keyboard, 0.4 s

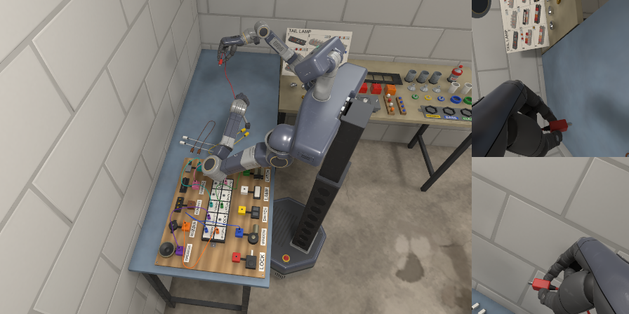R -72 857 1272, -48 84 -27, -87 -49 1, 3, tips 15 33 124, 16 57 125, 7 45 63, -10 43 56, -22 42 51. L -2 1091 1194, -50 67 55, -74 0 -67, 2, tips 15 -35 124, 16 -58 125, 6 -45 63, -10 -43 56, -22 -42 51. Base. Camera 1289, 0 79 61, 100 0 0

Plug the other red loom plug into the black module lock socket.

R> d23 f71 s10 i26 q6 l1 x3 L> d31 r46 s54 e1 x2
